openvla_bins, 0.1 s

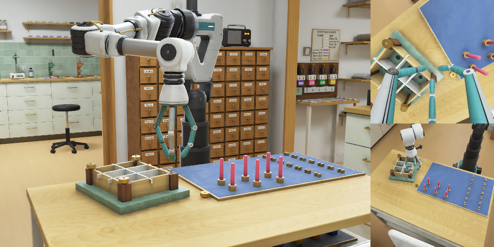R -31 90 1200, 0 99 17, 81 10 -58, 38, tips 0 -26 199, 22 13 199, -22 12 199. Base. Camera 1145, 0 -99 -16

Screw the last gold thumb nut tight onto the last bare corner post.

133 130 124 128 93 122 56 128 128 128 128 128 128 128 128 128 128 128 128
